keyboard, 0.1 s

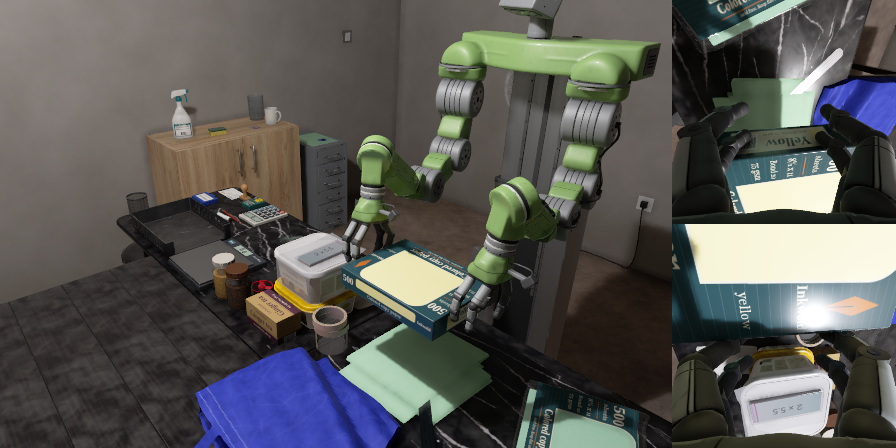R 73 617 1126, -7 98 -16, -76 -15 -63, 78, tips 19 -46 147, 18 47 147, -18 46 147, -18 -46 147. L 283 617 871, -18 98 -2, -76 -15 -63, 79, tips 18 48 147, 18 -47 147, -18 -48 147, -18 48 147. Camera 867, 0 43 91, 100 1 0

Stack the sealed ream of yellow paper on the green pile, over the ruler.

R> d4 f16 s3 x1 L> d5 f16 s2
